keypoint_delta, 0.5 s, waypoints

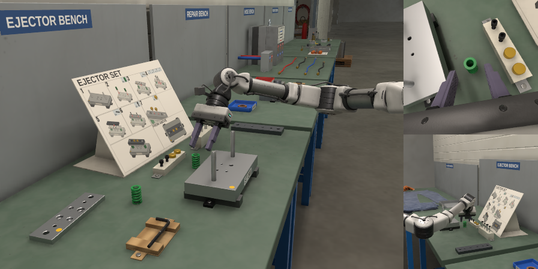R -10 373 997, -36 74 -57, -84 0 54, 45. Base. Camera 435, -1 32 95, 100 2 0

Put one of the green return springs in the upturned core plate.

R483537474500500499500501500
